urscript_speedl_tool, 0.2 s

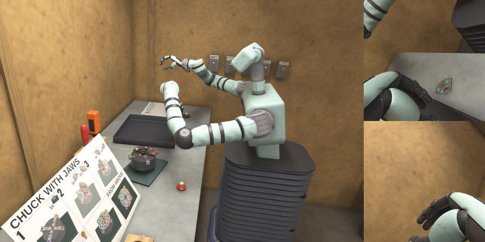R -92 293 1400, -83 56 6, -52 -80 29, 20, tips 13 23 104, 18 56 105, 3 56 105. L 1 529 1179, -13 99 -4, -55 -10 -83, 20, tips 12 -23 105, 18 -55 106, 4 -56 105. Base. Camera 678, 2 41 91, 100 -6 0

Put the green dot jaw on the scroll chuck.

speedl(in_tool([-0.002, 0.000, -0.001, 0.00, 0.00, 0.00]), a=5) # right
rq_move(189) # right
set_thumb([0.000, 0.000, 0.000]) # right
set_index([0.000, 0.000, 0.000]) # right
set_middle([0.000, 0.000, 0.000]) # right
speedl(in_tool([0.014, -0.254, 0.071, 0.28, 0.23, 0.38]), a=5) # left
rq_move(193) # left
set_thumb([0.000, 0.000, 0.000]) # left
set_index([0.000, 0.000, 0.000]) # left
set_middle([0.000, 0.000, 0.000]) # left
set_base([0.000, 0.000, 0.00])
